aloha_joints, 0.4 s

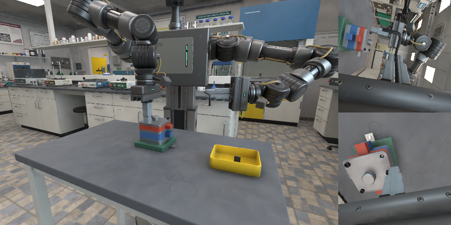R joints 107 -2 -112 100 -64 12 -68, 465 7 108, 1 1 -100, 98 -17 1, 0. L joints 46 78 -79 128 7 27 -30, 405 207 198, 26 -97 0, 0 0 100, 4. Torso joints 757. Camera 987 233 267, -94 -27 -23, -27 96 0
[0.800, 1.353, -1.386, 2.231, 0.121, 0.475, -0.530, 0.04, 1.869, -0.037, -1.954, 1.742, -1.125, 0.215, -1.194, 0.00, 0.757]

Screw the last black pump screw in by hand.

[0.801, 1.354, -1.386, 2.238, 0.120, 0.469, -0.532, 0.00, 1.871, -0.028, -1.954, 1.754, -1.129, 0.222, -1.194, 0.00, 0.757]
